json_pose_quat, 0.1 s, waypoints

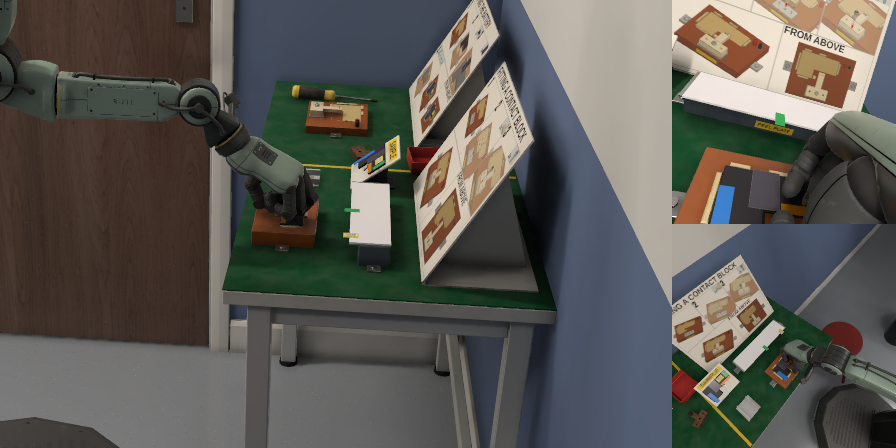R 512 -62 31, 18 21 -96, 81 -59 2, 6, tips 22 39 128, 24 74 130, 8 53 89, -13 48 80. Base. Camera 30 -1814 861, 29 86 -42, 96 -29 5
{"arm": {"position": [0.512, -0.062, 0.031], "rotation": [0.052, -0.883, -0.448, -0.127], "gripper": 0.006, "thumb": [0.022, 0.039, 0.128], "index": [0.024, 0.074, 0.130], "middle": [0.008, 0.053, 0.089], "ring": [-0.013, 0.048, 0.080]}, "base": [0.000, 0.000, 0.000]}

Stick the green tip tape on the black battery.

{"arm": {"position": [0.505, -0.070, 0.041], "rotation": [0.062, -0.870, -0.478, -0.104], "thumb": [0.022, 0.038, 0.129], "middle": [0.008, 0.053, 0.090]}, "base": [0.001, 0.000, 0.000]}
